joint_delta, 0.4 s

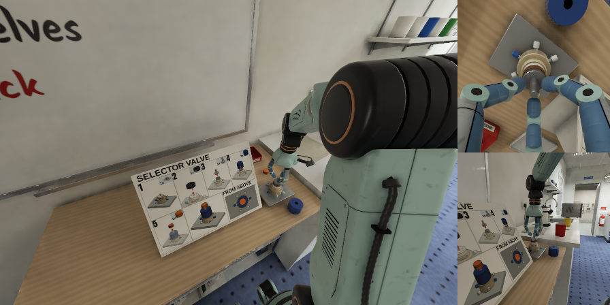R joints 37 9 110 8 54 -134, 328 -248 113, 0 1 -100, -5 100 1, 23, tips 0 -20 146, 17 10 146, -16 10 147. Torso joints 230. Base. Camera 49 167 609, 67 -39 -63, -50 -86 0

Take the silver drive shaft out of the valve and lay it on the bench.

R498507508501484499487t500506500i494496500m507496500
